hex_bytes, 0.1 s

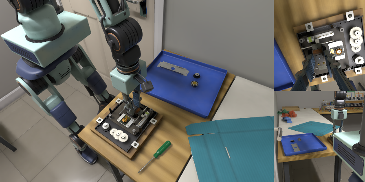R -44 518 380, 1 100 0, -59 0 -80, 27. Base. Camera 585, -5 75 65, 100 6 0

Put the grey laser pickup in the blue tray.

7FE8017B4800800800FFF800800800
